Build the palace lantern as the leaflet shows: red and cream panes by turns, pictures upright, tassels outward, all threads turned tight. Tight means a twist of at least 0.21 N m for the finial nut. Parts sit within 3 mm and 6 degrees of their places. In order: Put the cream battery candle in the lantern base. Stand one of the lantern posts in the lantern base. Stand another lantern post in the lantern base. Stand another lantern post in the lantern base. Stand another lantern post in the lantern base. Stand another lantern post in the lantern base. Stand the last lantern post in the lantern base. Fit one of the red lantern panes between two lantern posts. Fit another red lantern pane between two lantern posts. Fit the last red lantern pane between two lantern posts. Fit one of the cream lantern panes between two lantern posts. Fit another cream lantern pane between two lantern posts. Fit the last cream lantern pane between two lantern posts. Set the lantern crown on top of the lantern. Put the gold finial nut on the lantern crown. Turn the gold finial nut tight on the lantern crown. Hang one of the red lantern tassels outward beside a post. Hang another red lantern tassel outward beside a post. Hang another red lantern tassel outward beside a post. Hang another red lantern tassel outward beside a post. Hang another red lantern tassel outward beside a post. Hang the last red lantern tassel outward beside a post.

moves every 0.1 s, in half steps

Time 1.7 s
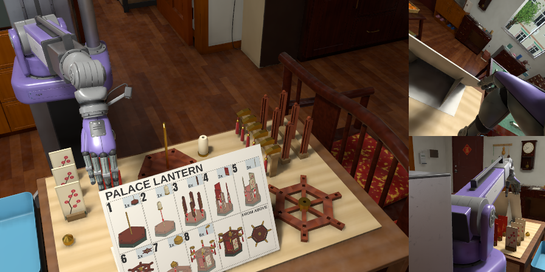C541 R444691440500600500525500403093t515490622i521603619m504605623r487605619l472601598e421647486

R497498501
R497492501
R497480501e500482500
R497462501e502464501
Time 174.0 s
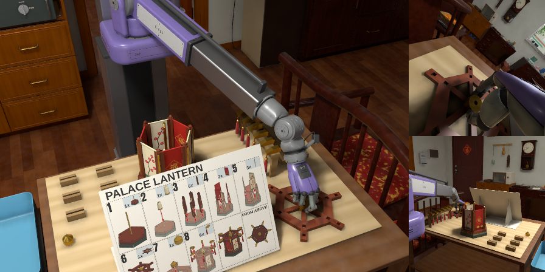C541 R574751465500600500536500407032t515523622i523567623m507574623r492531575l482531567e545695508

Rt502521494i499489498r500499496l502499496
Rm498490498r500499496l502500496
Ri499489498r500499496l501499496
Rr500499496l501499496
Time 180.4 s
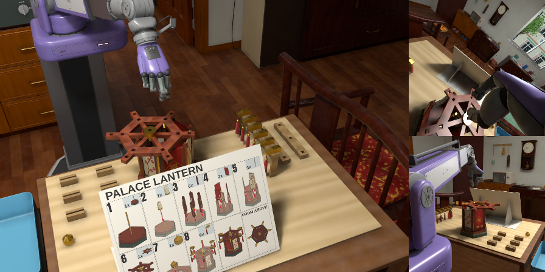C541 R472674497501600499536499407025t515528622i524567623m507568623r491531578l482532569e443630541

R488514495500510500500
R477532488500520500500t500497500i500504500m500503500l500500501
R461558479502534500500t500493500i500507500m500507500
R452574474502544500500t500490500i500510500m500510500
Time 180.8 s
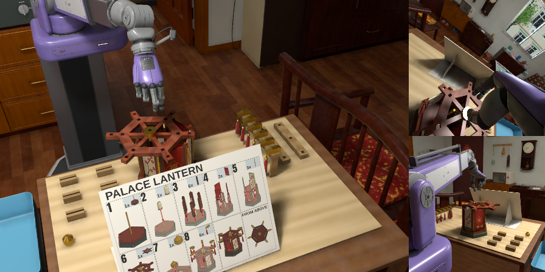C541 R468681494501600500524499403030t515525622i524570624m507570623r491532579l482532570e442635540

R456572477500540500500t500490500i500510499m500510499
R467562482500532502500t500493500
R481554491500518502500
R492550497i500501500
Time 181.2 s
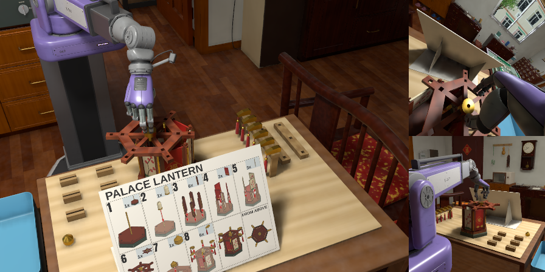C541 R462696490500600500501500400049t515516622i524580623m507580622r491532579l482532570e442647538

R496544502
R498534502
R498518502
R498504500
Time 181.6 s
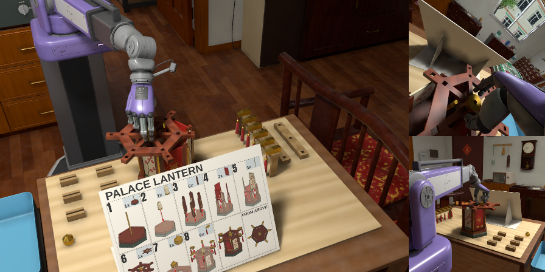C541 R462702491500600500501500400050t515515622i524580623m507580622r491532579l482532570e442653538

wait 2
Rt500502500i500499500m499499501
Rt500506500i500495500m499496501
Rt500509500i500492500m500492500
Rt500510500i500489500m500490500
Ri500494500m500494500
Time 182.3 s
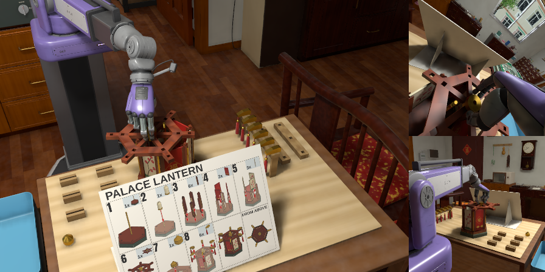C541 R462702490500600500501500400039t515521622i524574623m506575623r491532579l482532570e442653538

Rt500502500i500494500m500495500
Rt501502499i500497500m500498500r500500499
Rt501510497i499493499m500495498r500499496l500500498
Rt502519494i499491498m500492497l501499496
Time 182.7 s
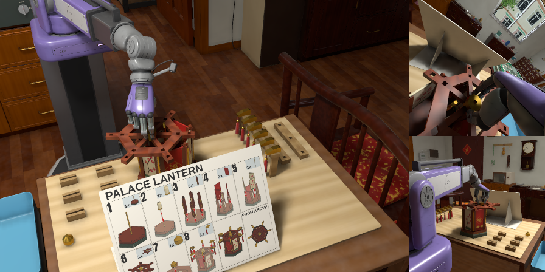C541 R462702490500600500501500400030t515524622i524569623m506569623r491531577l482532569e442653538

Rt502521493i499490497m500491496r500499496
Rt502522493i499487498m500490497r500499496l502499496
Ri498487498r500499496l501500496
Rr500499496l501500496
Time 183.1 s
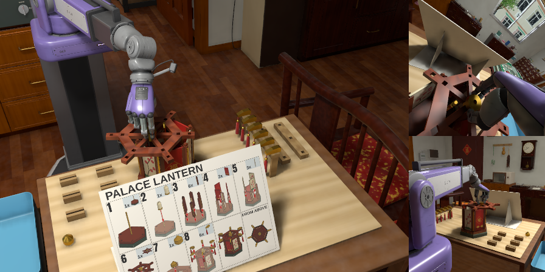C541 R462702490500600500501500400029t515525622i524568623m507569623r492530573l483531564e442653538

Rt502521493m499490497r500499496l501499496
Rt502519494i499489497m499491497r500499496l501500496
R496494502t502516496i499490498m499493498r500499496l500500496
R496480502t502515496i499491498r500499496
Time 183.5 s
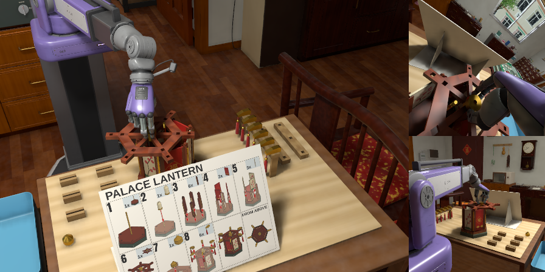C541 R461702491500600500501500400029t515525622i524568623m506569623r492529569l484531559e442653538

R498462500r500500496l500500498
R498446500t502517495r500500496
R498440502
R506450506500492500500
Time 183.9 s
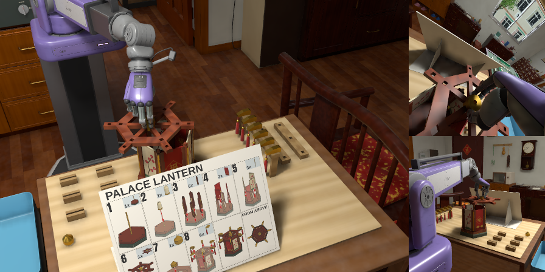C541 R462691491500600500501500400029t515525622i524569623m506569623r492529566l483531557e442645538

R515468513500482500500r500500497
R526484522500468500500
R536492529500460498500
R534498529500460498500
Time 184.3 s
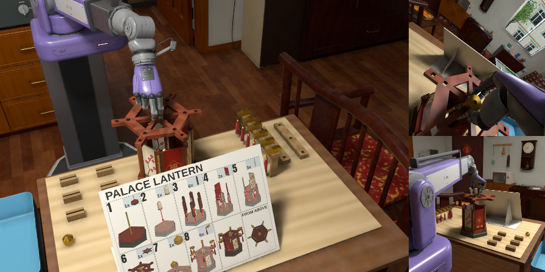C541 R468689495500600500524500403029t515525622i524569623m506569623r492528565l483531556e442642541

R526506522500468500500
R513514513500482500500
R504520506
R498514502500498498500
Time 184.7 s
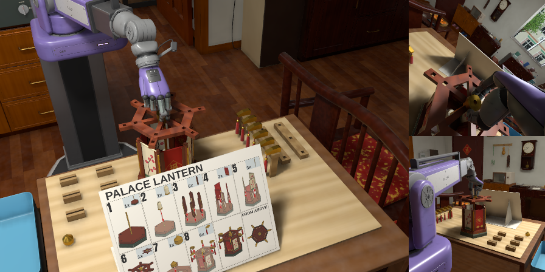C541 R471692497500600500535500406029t515525622i524569623m506569623r492528565l483531556e442644542

hold
hold
hold
R498498502
R498500502
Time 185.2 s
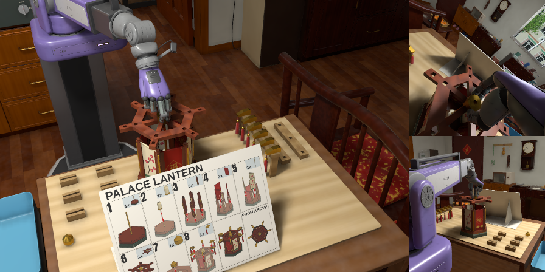C541 R471693497500600500535500407029t515525622i524569623m506569623r492528565l483531556e442645542

R498504502
R498506502
R498508502
R496510502
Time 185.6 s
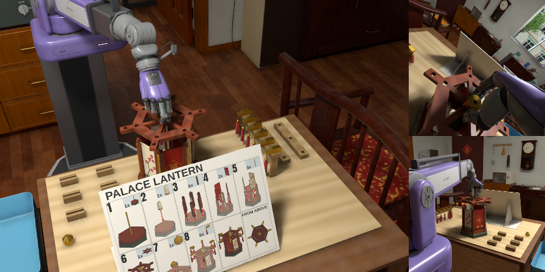C541 R471694498500600500535500406029t515525622i524569623m506569623r492528565l483531556e442647542

R496510502
R498510502
R498508500
R498508500
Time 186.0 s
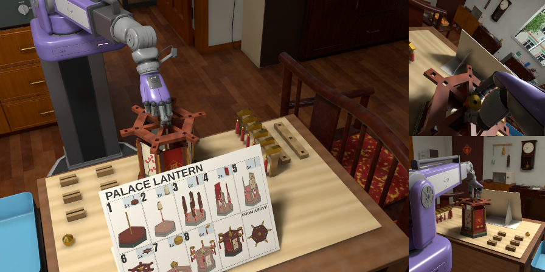C541 R471697498500600500535500407029t515525622i524569623m506569623r492528565l483531556e442649542

R496508500
R496508502
R496508502
R498510502
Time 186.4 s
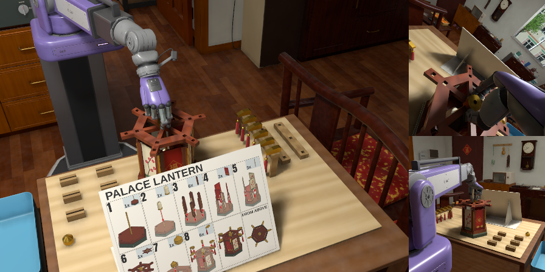C541 R471699498500600500535500406029t515525622i524569623m506569623r492528565l483531556e442651542

R498510502
R498508502
R498508500
R498508500t501516496i499490498
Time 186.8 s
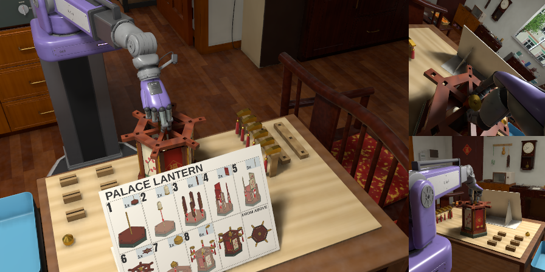C541 R471702498500600500535500407029t515525622i524569623m506569623r492528565l483531556e442653542

R496508500
R496508502
R496508502
R498506502
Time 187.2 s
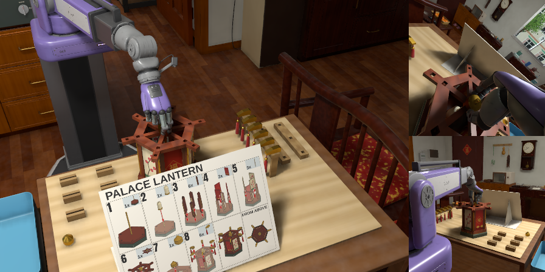C541 R471704498500600500535500406029t514525622i524568623m506569623r492528565l483531556e442655542

R498504502t501515496i498491498m501494498
hold
R498496500t502514496
Rt502515496
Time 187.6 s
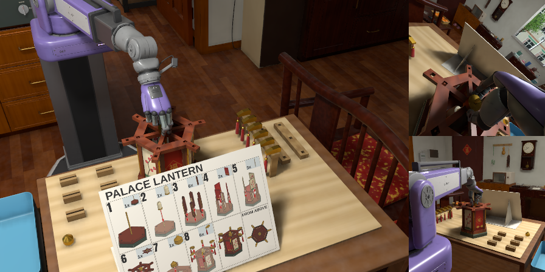C541 R471705498500600500535500406029t514525622i523569623m507569623r492528565l483531556e442655542

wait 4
Rt501511497i499494499m500495499
Rt500503500i500498500m500499500r500500499l500500501
Rt500499500i500501500m500501500r500500499l499500500
Rr499500500l501500500
Rt500499500i500501500m500501500r499500500l501500500
R496494502i500501500m500501500r500500501l501500500
R496480502t500497500i500503500m500503500r501500500
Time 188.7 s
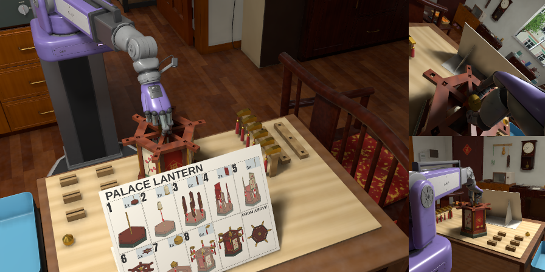C541 R471704498500600500535500406033t514522622i524571623m507571623r492528565l483531556e442655542

R498464502t500494500i500507500m500507500r500500503l500500505
R498456500t501492500i500509500m500509500
R494458496t501494500r499502507l499501510
R481474481m499503500r500502506l499500506
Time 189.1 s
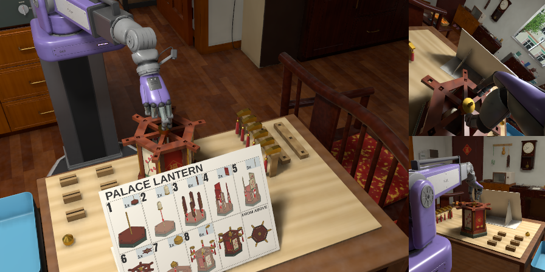C541 R471697497500600500535500406049t515516622i524579623m507579623r492529570l483531561e442649542

R465492463t500499500r500501505l500500506
R444510440r500501503l500500505
R427522423r500501503l500501506
R418532414r500501503l500502504
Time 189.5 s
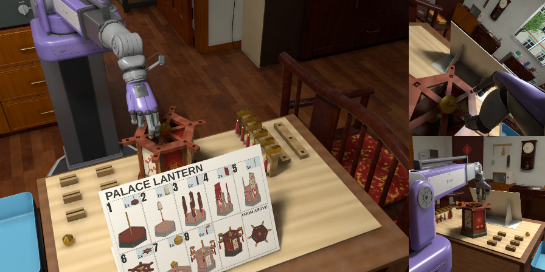C541 R461698486500600500536500407051t515514622i524580623m506580623r492531576l482531568e434650532

R416536414l500501502
R416542414l500501501
R414542414
R414546418
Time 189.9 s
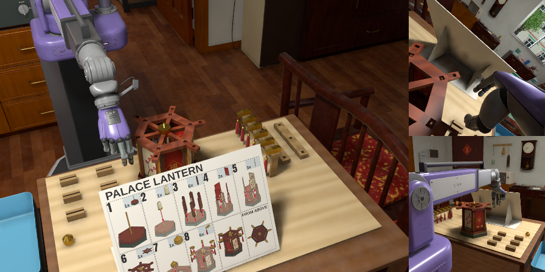C541 R446706470500600500536500407051t515514622i524580623m506580623r492531578l482532570e421657515

R414550420
R415554424
R415556424
R415562428500498500500
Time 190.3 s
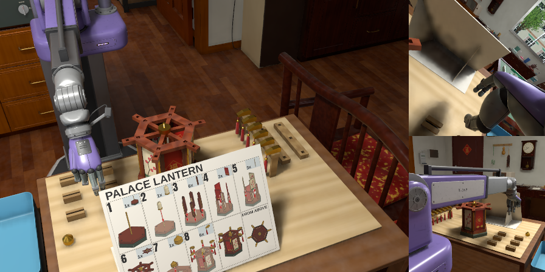C541 R429717453500600500536500407051t515514622i524580623m506580623r492531578l482532570e406667500

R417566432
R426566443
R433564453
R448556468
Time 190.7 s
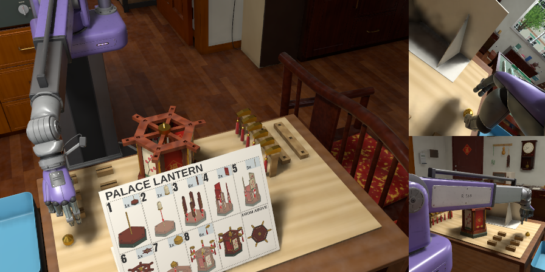C541 R412732439501600501537500407051t515514622i524580623m506580623r492531578l482532570e393679487

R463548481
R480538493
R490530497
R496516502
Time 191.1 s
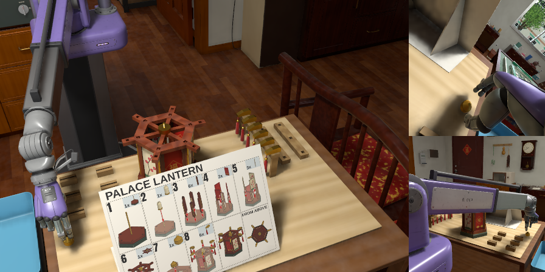C541 R406741436501600501537500407051t515514622i524580623m506580623r492531578l482532570e389686484

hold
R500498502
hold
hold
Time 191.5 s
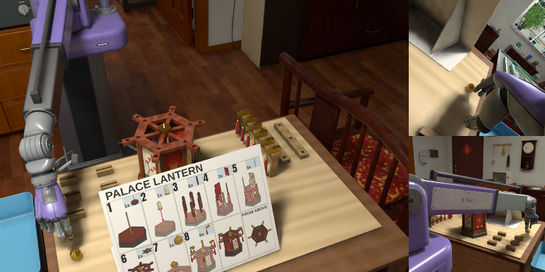C541 R406742436500600500537500407051t515514622i524580623m506580623r492531578l482532570e389687485

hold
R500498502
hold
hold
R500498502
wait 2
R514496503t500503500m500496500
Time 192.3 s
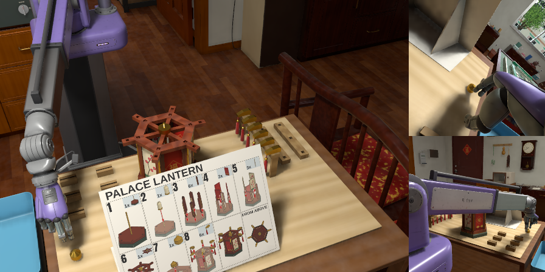C541 R407742436500600500537500407051t515514622i524580623m506580623r492531578l482532570e389687485

R526496504t500505500i500498500m500495500
R524506502498500502500
R512520501
R506536502i500498500
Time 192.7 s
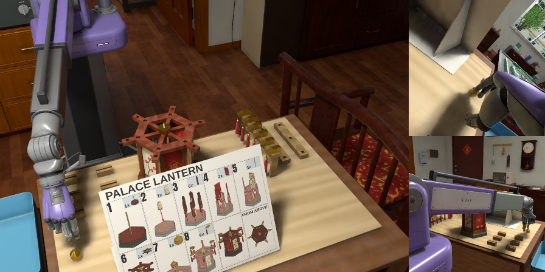C541 R411744436500600500536500407043t515519622i524579623m506575623r492531578l482532570e393689485

R502544502
R500540502i500497500
R498530502
R498514502
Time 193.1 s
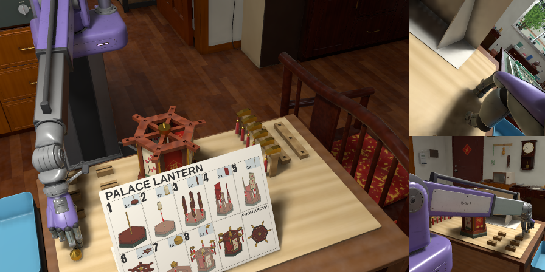C541 R411753436500600500537500407041t515520622i524576623m506575623r492531578l482532570e394696485

hold
hold
hold
R500482502
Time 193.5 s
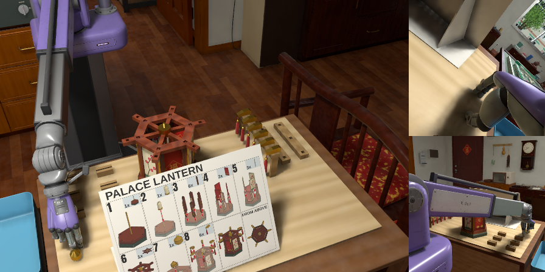C541 R411753436500600500537500407040t515520622i524576623m506575623r492531578l482532570e394697485

R500464500t500500499
R498450500
R496446500
R486458495
